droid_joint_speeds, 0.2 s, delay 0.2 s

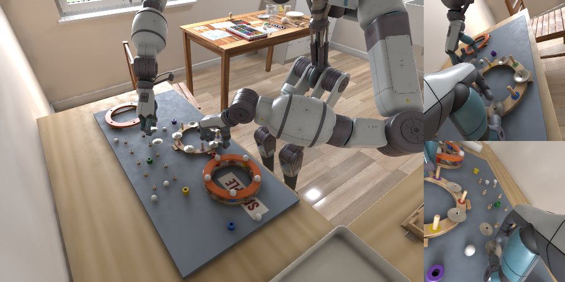R joints 109 45 -122 96 78 -19 7, 726 -148 793, 2 1 -100, 63 77 2, 17, tips 24 31 134, 26 83 136, 8 54 86. L joints 50 45 -50 115 59 -59 -14, 572 76 798, 1 -2 -100, -43 90 -2, 20, tips 24 -30 134, 25 -86 136, 9 -54 83. Torso joints 488. Base. Camera 989 676 1428, -43 -63 -64, -82 57 -1

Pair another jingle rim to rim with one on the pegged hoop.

[0.09, 0.11, 0.02, 0.35, -0.05, -0.14, -0.02, 0.89, 0.000, 0.000, 0.000, 0.000, 0.000, 0.000, 0.000, 0.000, 0.000, 0.12, 0.22, 0.17, 0.17, 0.31, -0.14, -0.01, 0.80, 0.000, 0.000, 0.000, 0.000, 0.000, 0.000, 0.000, 0.001, 0.013, 0.001, 0.000, 0.000, 0.00]
